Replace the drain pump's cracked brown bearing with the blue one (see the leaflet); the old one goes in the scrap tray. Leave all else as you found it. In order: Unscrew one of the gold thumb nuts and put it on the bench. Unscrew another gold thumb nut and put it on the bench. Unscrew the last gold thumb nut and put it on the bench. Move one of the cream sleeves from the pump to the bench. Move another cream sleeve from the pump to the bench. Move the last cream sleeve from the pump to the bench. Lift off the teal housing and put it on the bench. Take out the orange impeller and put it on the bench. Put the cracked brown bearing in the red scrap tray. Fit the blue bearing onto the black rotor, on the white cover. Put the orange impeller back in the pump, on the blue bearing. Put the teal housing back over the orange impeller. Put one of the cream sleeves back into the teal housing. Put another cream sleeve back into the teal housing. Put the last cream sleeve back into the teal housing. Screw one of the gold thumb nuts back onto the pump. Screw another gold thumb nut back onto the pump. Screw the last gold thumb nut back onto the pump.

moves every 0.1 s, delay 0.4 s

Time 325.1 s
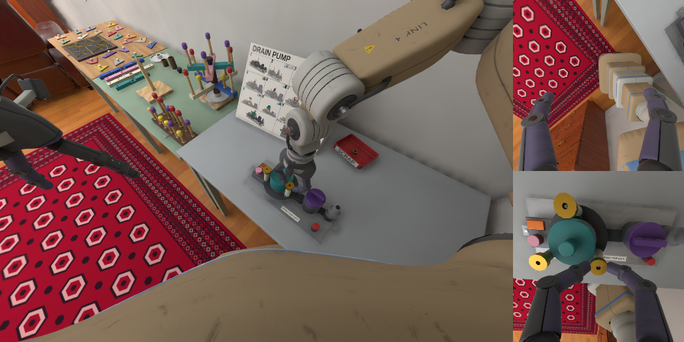C558 R522614310500600500563500422018t500482645i500517645e559514318 L423566289500600500599500515126t500575646i500426647e376487253

R498501503499558500500
R498501503500557500500e525502500
R498501503500558500500
R498501503500559500500
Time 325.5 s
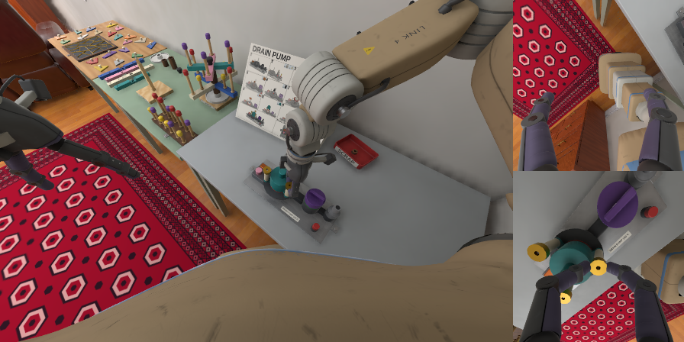C558 R522614310500600500479500402018t500482645i500517645e560516319 L423566289500600500599500515126t500575646i500426647e376487254

R498501503500559500500
R498501503500559500500e525502499
R498502503499558500500
R499501503499558500500
